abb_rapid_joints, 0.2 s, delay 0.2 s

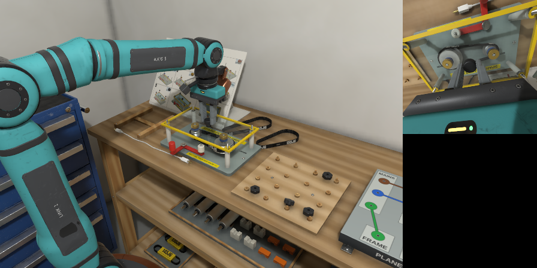R joints 18 -10 110 0 79 -6, 530 -158 111, 0 0 -100, 22 98 0, 29. Camera -297 -589 612, 75 42 -51, 46 -89 -5
MoveAbsJ [18.5,-9.6,110.3,-0.2,79.2,-6.0], vmax, fine, tool0;
g_MoveTo 28.6;

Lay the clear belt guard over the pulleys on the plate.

MoveAbsJ [18.5,-9.7,110.5,-0.2,79.1,-6.0], vmax, fine, tool0;
g_MoveTo 18.7;
